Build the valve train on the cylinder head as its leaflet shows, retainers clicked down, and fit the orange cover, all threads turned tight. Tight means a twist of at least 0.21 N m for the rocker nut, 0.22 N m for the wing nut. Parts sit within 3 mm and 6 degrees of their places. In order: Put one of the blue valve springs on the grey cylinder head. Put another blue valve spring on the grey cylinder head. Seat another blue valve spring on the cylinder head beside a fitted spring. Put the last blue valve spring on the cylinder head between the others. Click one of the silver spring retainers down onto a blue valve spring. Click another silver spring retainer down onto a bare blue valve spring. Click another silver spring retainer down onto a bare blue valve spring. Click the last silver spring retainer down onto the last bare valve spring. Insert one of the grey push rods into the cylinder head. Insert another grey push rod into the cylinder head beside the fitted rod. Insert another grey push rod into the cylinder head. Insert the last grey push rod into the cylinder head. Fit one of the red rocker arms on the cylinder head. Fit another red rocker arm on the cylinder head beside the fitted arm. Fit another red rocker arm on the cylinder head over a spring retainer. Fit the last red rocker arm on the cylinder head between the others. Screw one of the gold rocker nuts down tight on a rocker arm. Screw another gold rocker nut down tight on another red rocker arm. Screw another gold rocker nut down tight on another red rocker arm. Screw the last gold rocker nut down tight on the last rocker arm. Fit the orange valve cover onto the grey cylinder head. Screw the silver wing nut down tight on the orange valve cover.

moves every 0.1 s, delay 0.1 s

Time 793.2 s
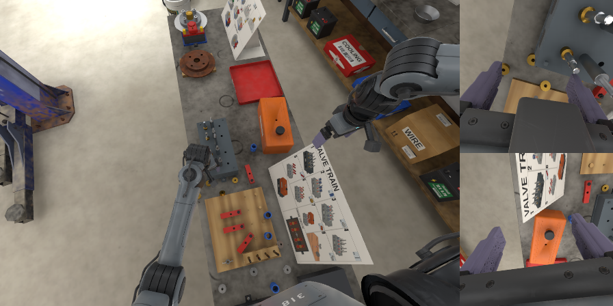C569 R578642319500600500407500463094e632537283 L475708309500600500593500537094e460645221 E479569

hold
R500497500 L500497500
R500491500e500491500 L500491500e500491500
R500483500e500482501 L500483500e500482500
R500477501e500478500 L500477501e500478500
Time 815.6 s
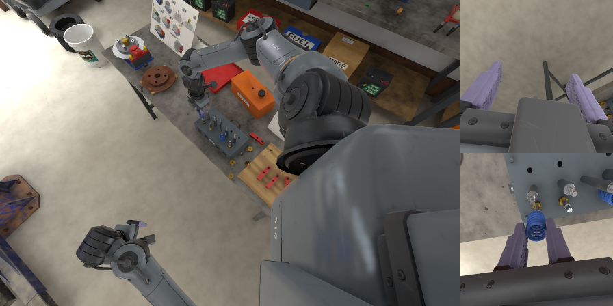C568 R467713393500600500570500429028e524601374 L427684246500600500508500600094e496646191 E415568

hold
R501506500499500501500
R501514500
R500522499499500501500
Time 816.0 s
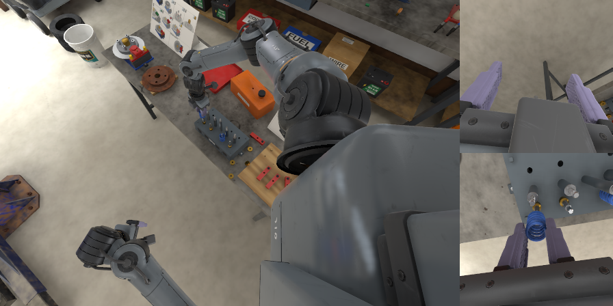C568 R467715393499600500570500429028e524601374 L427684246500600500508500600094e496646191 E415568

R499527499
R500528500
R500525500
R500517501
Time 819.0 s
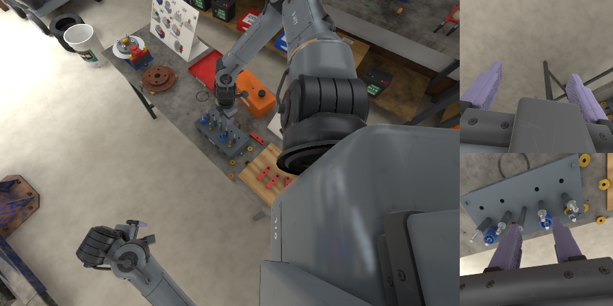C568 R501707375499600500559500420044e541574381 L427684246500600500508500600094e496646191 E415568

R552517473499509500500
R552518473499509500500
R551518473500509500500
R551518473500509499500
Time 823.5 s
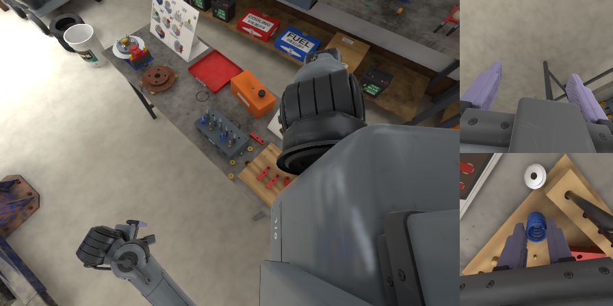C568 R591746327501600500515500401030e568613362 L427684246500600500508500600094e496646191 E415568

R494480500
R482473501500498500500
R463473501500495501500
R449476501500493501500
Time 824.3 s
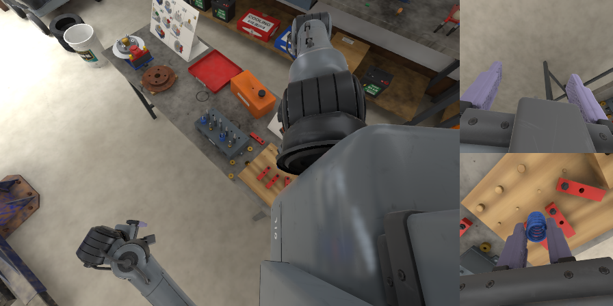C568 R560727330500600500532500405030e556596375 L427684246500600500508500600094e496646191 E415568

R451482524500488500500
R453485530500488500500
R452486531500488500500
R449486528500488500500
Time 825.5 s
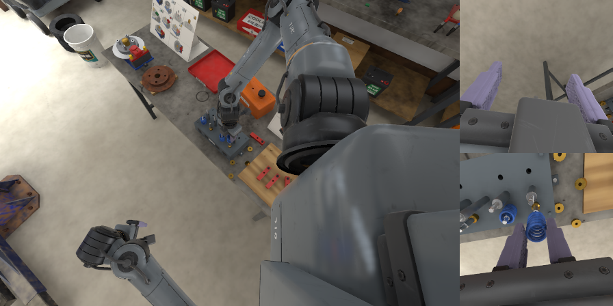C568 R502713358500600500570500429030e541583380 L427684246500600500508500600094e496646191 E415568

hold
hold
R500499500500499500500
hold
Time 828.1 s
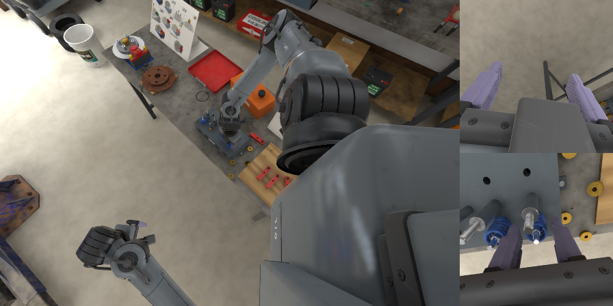C568 R502731358499600499571500429044e540598376 L427684246500600500508500600094e496646191 E415568

R501495499
R504482495
R510471490
R517469481
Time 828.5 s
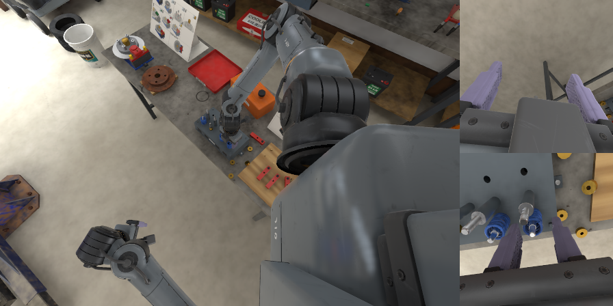C568 R503726356498600499571501429044e540594377 L427684246500600500508500600094e496646191 E415568

R524476472
R532489464499499500500
R538499459499498500500
R542502458500498500500
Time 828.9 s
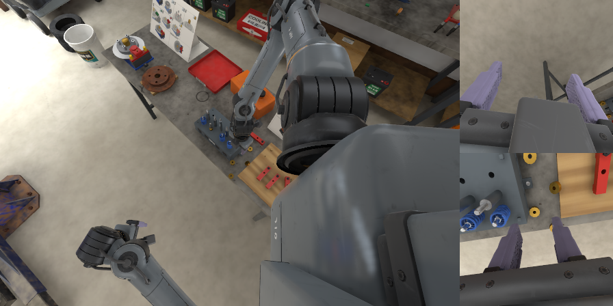C568 R515717343499600499572500430044e542585380 L427684246500600500508500600094e496646191 E415568

R543502459
R545503461500498500500
R546503463
R548502465500498500500
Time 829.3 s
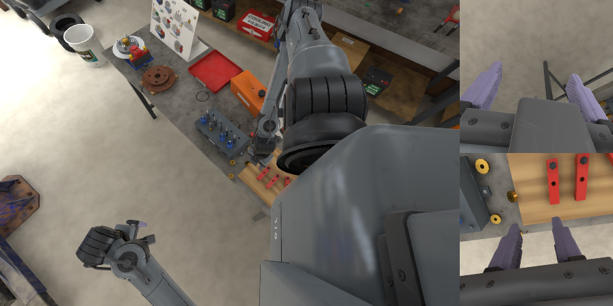C568 R535719325499600499574500432044e547590378 L427684246500600500508500600094e496646191 E415568

R549502467500497500500
R550503468
R551503470500498500500
R552503473500497500500
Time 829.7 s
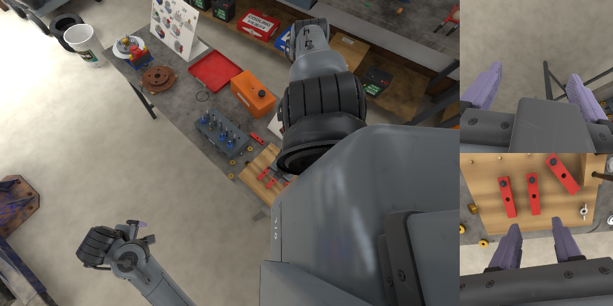C568 R557720310499600499576500435044e555599374 L427684246500600500508500600094e496646191 E415568

R553503475
R554503477501498500500e526522478
R555502480501498500500
R553503482500498500500
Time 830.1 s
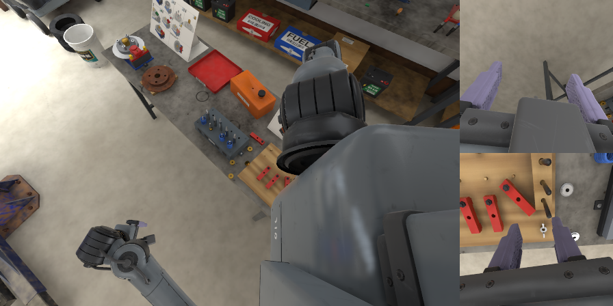C568 R582721299500600499578500438044e567609365 L427684246500600500508500600094e496646191 E415568

R552508484
R546520487500499500500
R541529489
R539533491500499500500
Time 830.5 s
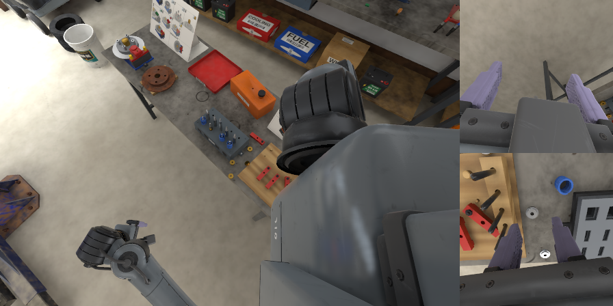C568 R604728292500600499580500439044e579616353 L427685246500600500508500600094e496646191 E415568

R536532493
R526527495
R515520498
R506510500
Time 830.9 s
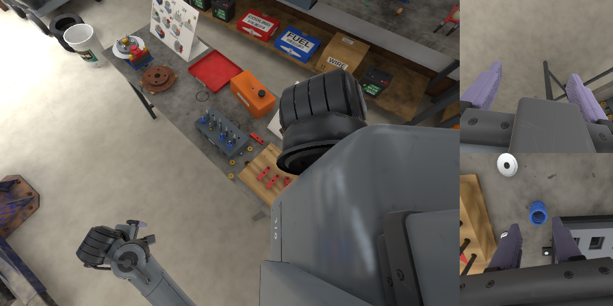C568 R617741289499600499580500440044e586623340 L427685246500600500508500600094e496646191 E415568

hold
hold
hold
R499506501501499500500e497506497
R499512501
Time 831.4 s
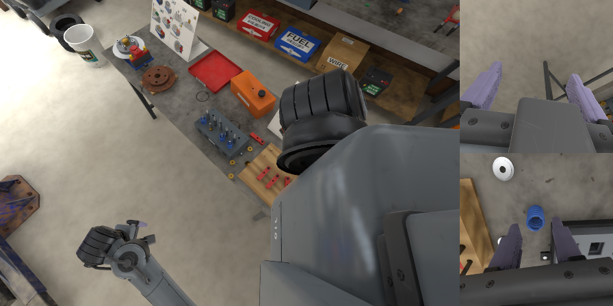C568 R618742289500600499580500440044e586624338 L427685246500600500508500600094e496646191 E415568

R499513500501500499500
R501511501501500499500
R500508501
R499505500
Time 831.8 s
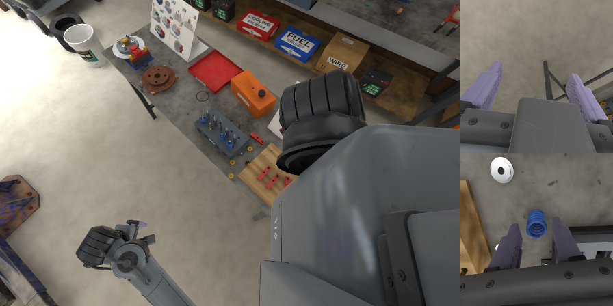C568 R618747290500600501580500441044e586627335 L427684246500600500508500600094e496646191 E415568

hold
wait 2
R501500500500500500460
R500500500500500500460
R500500500500500500460
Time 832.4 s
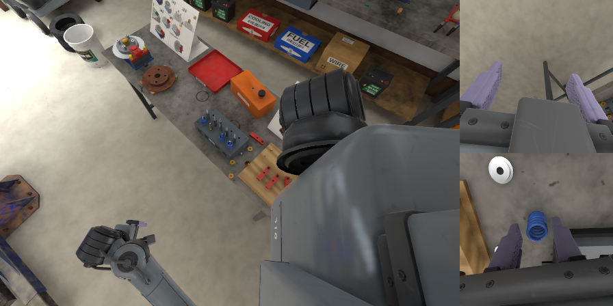C568 R618748290500600501580500441044e585627334 L427684246500600500508500600094e496646191 E415568

hold
R500500500500500500466
hold
R499491501
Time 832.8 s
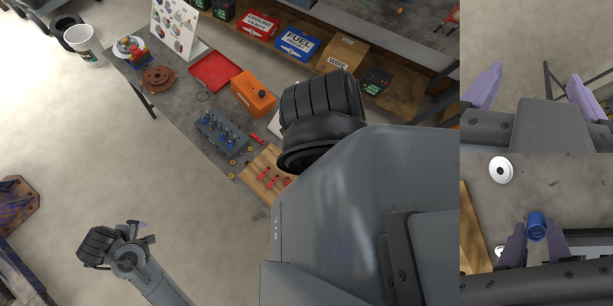C568 R618748290500600501580500441029e585627334 L427684246500600500508500600094e496646191 E415568

R497477502
R490464508
R478456515
R470453520
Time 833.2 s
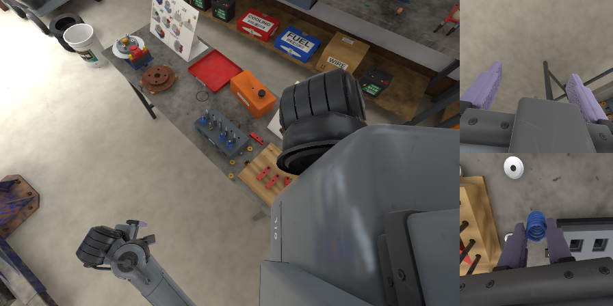C568 R615736292501600501580500441029e585623342 L427684246500600500508500600094e496646191 E415568

R468453521
R468458520500501501500e478473535
R468466520
R463477524500501501500
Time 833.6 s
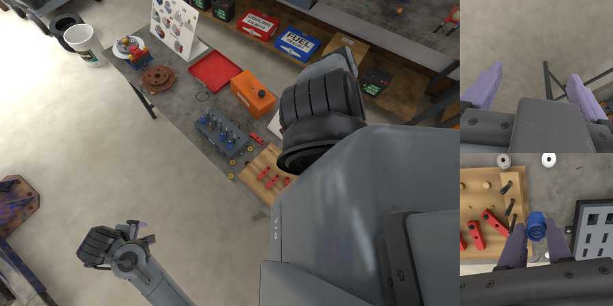C568 R600717301501600501580500440029e576610359 L427684246500600500508500600094e496646191 E415568

R456486529500502500500
R450491532
R448493533499501500500
R450493533499502500500
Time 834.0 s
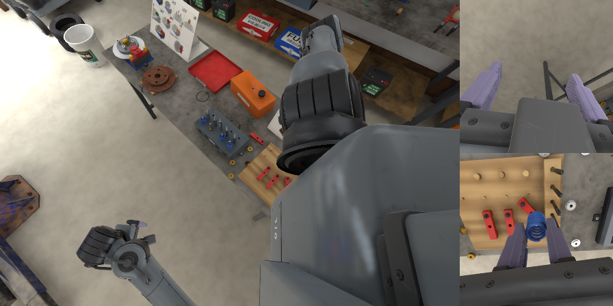C568 R580711314501600501579500438029e564598372 L427685246500600500508500600094e496646191 E415568

R450493533500502500500
R449493533500502500500
R449493533500502500500
R450493533500502500500
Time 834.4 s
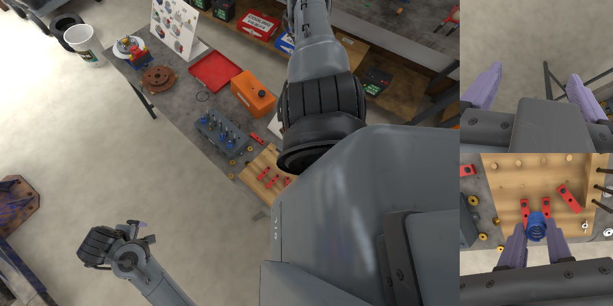C568 R558708329500600501577500436029e550582380 L427685246500600500508500600094e496646191 E415568

R451493533499502500500
R450493533
R450493533500502500500
R450493532
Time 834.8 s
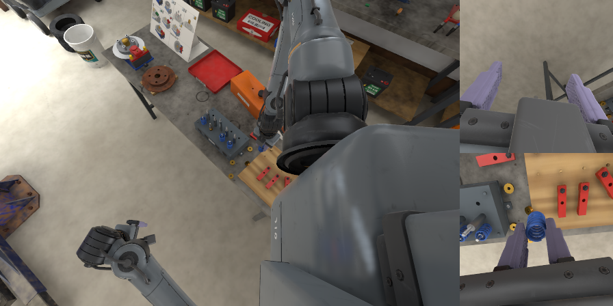C568 R535704344500600500575500434028e543568381 L427685246500600500508500600094e496646191 E415568

R450493533500501499500
R450493533500502499500
R450493533
R450493533500501500500
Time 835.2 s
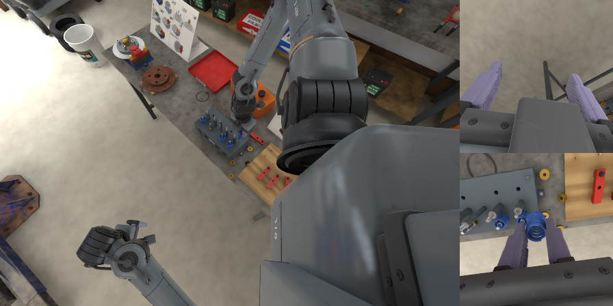C568 R513701359501600500573499432028e541565381 L427685246500600500508500600094e496646191 E415568

R449493533500502500500
R451495532
R454498530501501500500
R460509525
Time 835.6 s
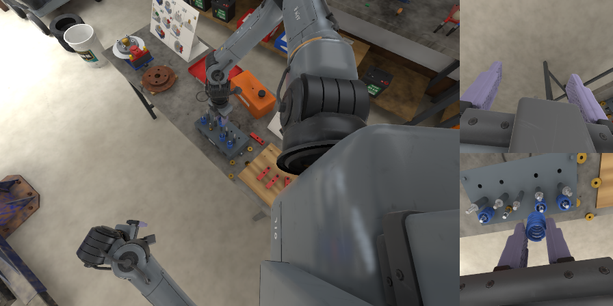C568 R490699374501600500572499430028e540572381 L427685246500600500508500600094e496646191 E415568

R469525519
R479533513
R486531509
R492523506
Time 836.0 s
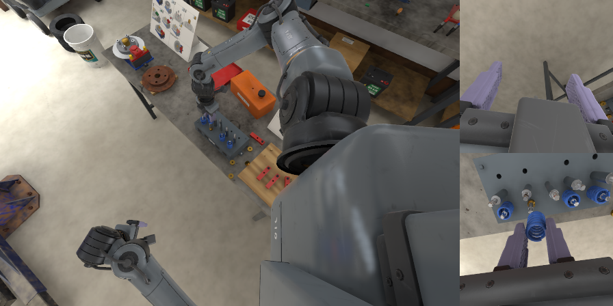C568 R478709381501600500571499430028e535591378 L427685246500600500508500600094e496646191 E415568

R498512502
R500505501
hold
hold
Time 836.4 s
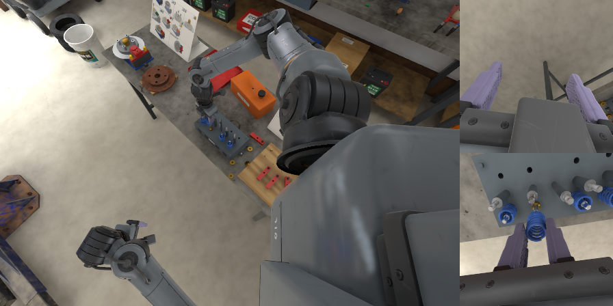C568 R477714383501600500571500430028e533597376 L427685246500600500508500600094e496646191 E415568

hold
hold
R500505500500500501500
R501512501
R501521500499500501500
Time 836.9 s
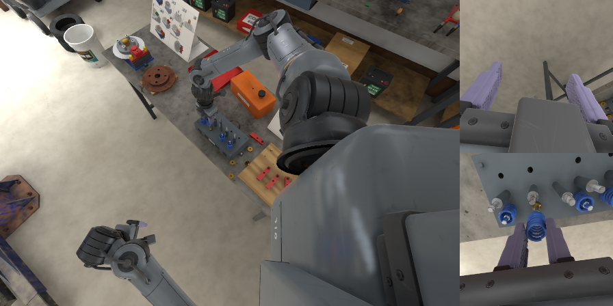C568 R477716383500600500571500430028e533598376 L427685246500600500508500600094e496646191 E415568

R500527500
R500528499
R500525500
R500518501
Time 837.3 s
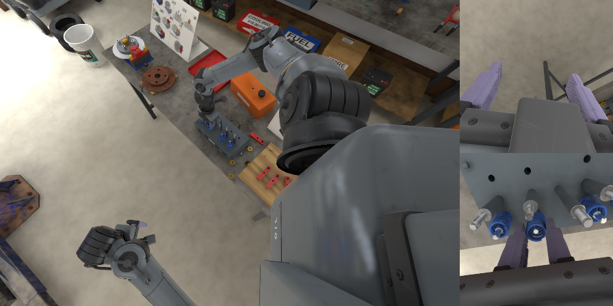C568 R477727383500600499571500430028e531606373 L427685246500600500508500600094e496646191 E415568

R500510499
R500504500
hold
hold
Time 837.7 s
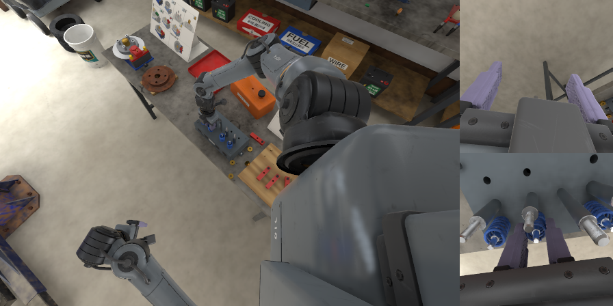C568 R477731383499600499571500430028e529610370 L427685246500600500508500600094e496646191 E415568

R500500500
hold
hold
hold
R500500500500500500510
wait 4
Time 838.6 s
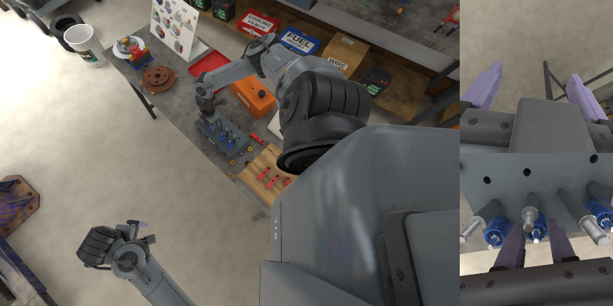C568 R477731383499600500571500430038e529609370 L427685246500600500508500600094e496646191 E415568

hold
R501494499
R502478497
R506463493500501500500
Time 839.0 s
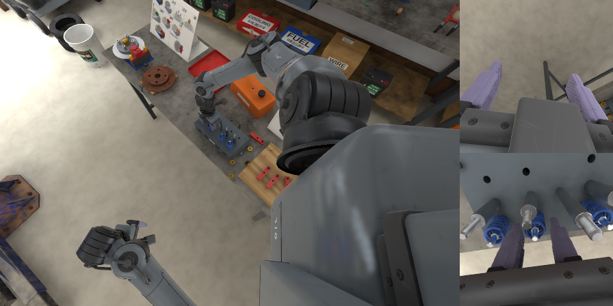C568 R477729382499600500571500430038e530609371 L427685246500600500508500600094e496646191 E415568

R512457486
R519465477
R526484468
R532502460500501500500
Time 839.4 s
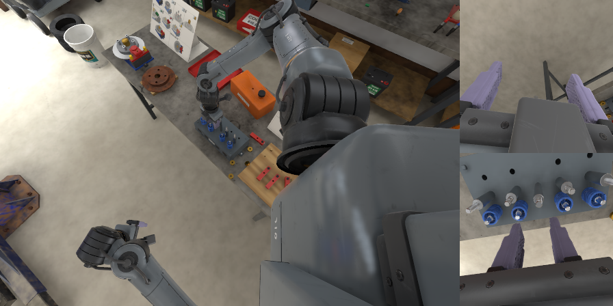C568 R484713374499600500571501429038e537593378 L427685246500600500508500600094e496646191 E415568

R536511456
R537514454499501500500
R538515454
R538515453500501499500
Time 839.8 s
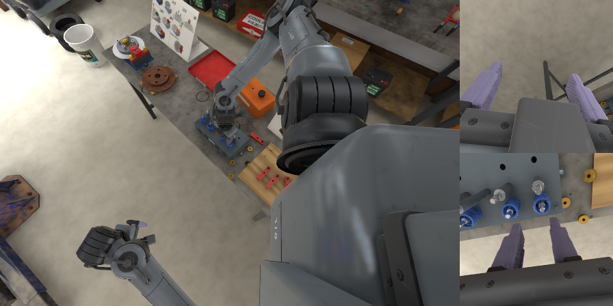C568 R499717355499600500570500428038e541589379 L427685246500600500508500600094e496646191 E415568

R538515453500502500500
R537515453500502500500
R538514454500502500500
R538514453
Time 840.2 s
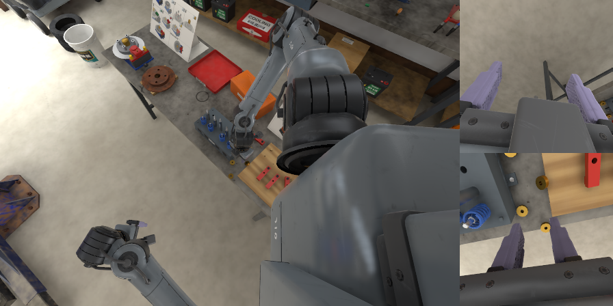C568 R516724334500600500568500426038e546596377 L427685246500600500508500600094e496646191 E415568

R538515454500501500500
R537515454500502500500
R537514454500502500500
R538514454e517529479
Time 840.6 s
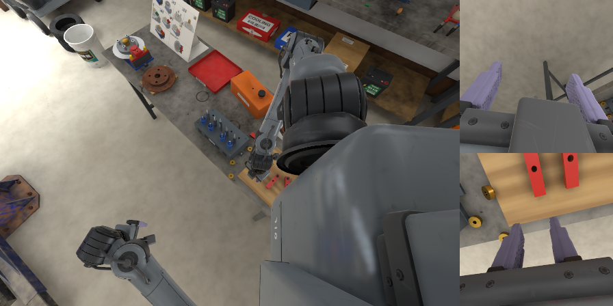C568 R533731313500600500566500424038e553607371 L427685246500600500508500600094e496646191 E415568

R538515453500501500500e517530475
R537515454500502500500
R538514454
R538515454500501500500
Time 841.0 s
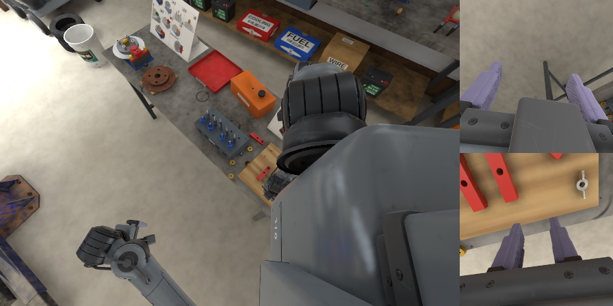C568 R550738292500600500564500423038e561620359 L427685246500600500508500600094e496646191 E415568

R537516453500502500500
R536516454
R535516457
R531517462
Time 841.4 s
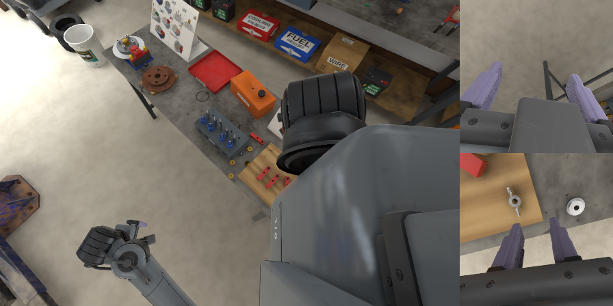C568 R567745271501600500563500422038e569633342 L427685246500600500508500600094e496646191 E415568

R523517472500501501500
R514514483
R506507493
R501501499500500499500
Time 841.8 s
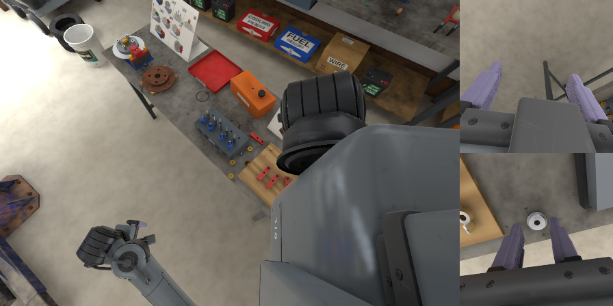C568 R576752260499600500562501421038e573639327 L427685246500600500508500600094e496646191 E415568

hold
hold
R500504501
R500507502e496502500
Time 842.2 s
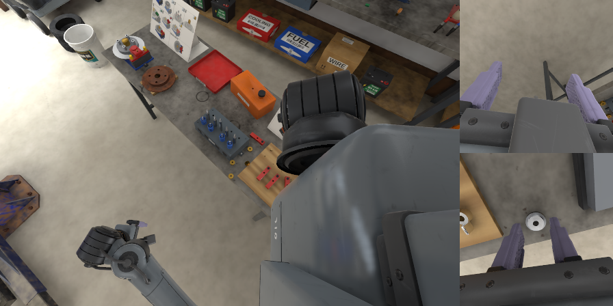C568 R576752261500600500562500421038e574639327 L427685246500600500508500600094e496646191 E415568

R500508502
R500507501
R501505499
R500503500
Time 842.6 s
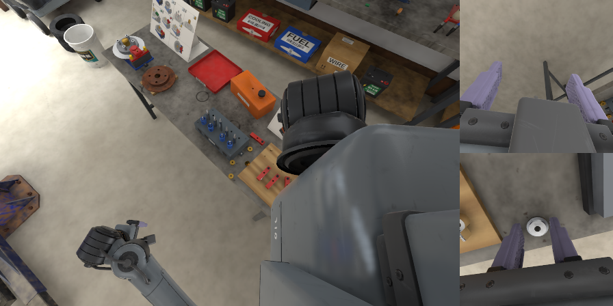C568 R576755261500600500562500422038e573640326 L427685246500600500508500600094e496646191 E415568

hold
R500501500
hold
hold
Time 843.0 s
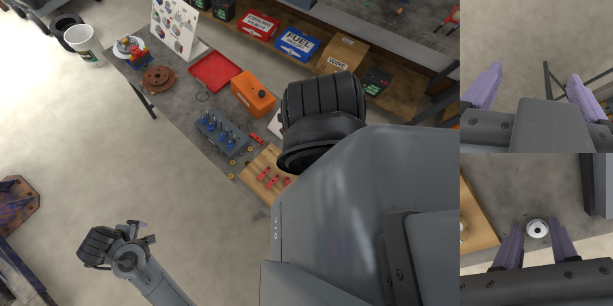C568 R576756261500600500562500422038e572640325 L427685246500600500508500600094e496646191 E415568

hold
hold
R500499500500499500462
hold
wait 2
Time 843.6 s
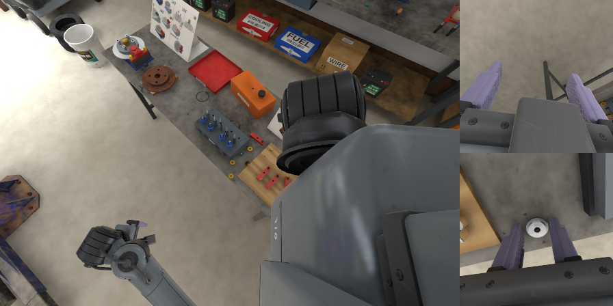C568 R576755261500600500563500422031e572640325 L427685246500600500508500600094e496646191 E415568

hold
hold
R499493501
R497481504
